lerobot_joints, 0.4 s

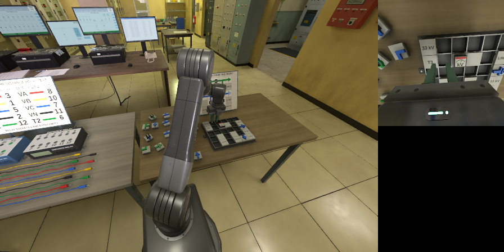R joints 34 48 71 0 61 -34, 506 -378 887, 0 -1 -100, 0 -100 1, 24. Torso joints 422. Base. Head -16 43. Camera -89 -25 1469, 70 -20 -69, -28 -96 0
{"j1.pos": 33.7, "j2.pos": 47.9, "j3.pos": 70.9, "j4.pos": -0.4, "j5.pos": 60.8, "j6.pos": -33.7, "grip.pos": 22, "t1.pos": 422.5, "forward.pos": 0.0, "left.pos": 0.0, "turn_left.pos": 0.0, "pan.pos": -16.2, "tilt.pos": 43.4}

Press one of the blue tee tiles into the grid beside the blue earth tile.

{"j1.pos": 22.6, "j2.pos": 42.4, "j3.pos": 81.4, "j4.pos": 0.0, "j5.pos": 55.9, "j6.pos": -26.0, "grip.pos": 21, "t1.pos": 422.5, "forward.pos": 0.1, "left.pos": 0.0, "turn_left.pos": 0.0, "pan.pos": -16.2, "tilt.pos": 43.3}
